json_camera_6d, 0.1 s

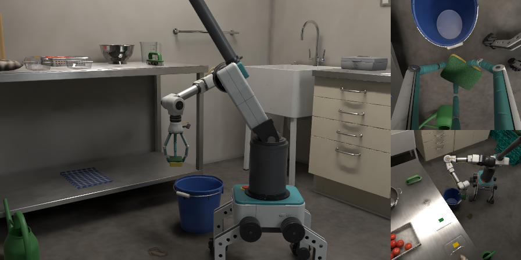R -103 155 2150, -1 98 20, 10 20 -97, 56, tips 0 -29 200, 32 19 200, -32 19 200. Base. Camera 1050, 1 -98 -21
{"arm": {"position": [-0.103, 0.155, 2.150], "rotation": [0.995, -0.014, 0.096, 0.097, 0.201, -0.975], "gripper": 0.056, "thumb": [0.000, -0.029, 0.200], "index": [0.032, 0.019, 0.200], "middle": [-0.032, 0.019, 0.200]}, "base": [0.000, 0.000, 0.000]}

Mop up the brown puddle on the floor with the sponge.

{"arm": {"position": [-0.120, 0.200, 2.143], "rotation": [0.995, -0.013, 0.097, 0.098, 0.205, -0.974], "gripper": 0.041, "thumb": [0.000, -0.025, 0.199], "index": [0.028, 0.016, 0.199], "middle": [-0.028, 0.016, 0.199]}, "base": [0.000, 0.000, 0.000]}
